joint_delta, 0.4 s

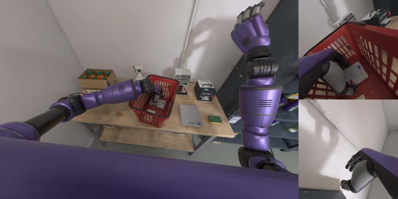R joints 29 20 0 116 -1 -27 -62, 903 -524 1547, 73 -60 31, 49 79 37, 60, tips 27 39 217, 37 125 220, 7 125 219, -22 126 213, -48 130 191. L joints 56 22 -73 100 28 -74 59, 763 8 953, 1 -4 -100, -97 25 -2, 94, tips 27 -21 218, 37 -141 219, 7 -141 219, -22 -141 213, -48 -138 191. Torso joints 634. Camera 116 9 1671, 67 8 -73, 11 -99 0

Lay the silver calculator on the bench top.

R499500500500500500500501t500500500i500500500m500500500l500500500 L547500524533551442493485t499471497i499514499m501510498r500504499l500500500
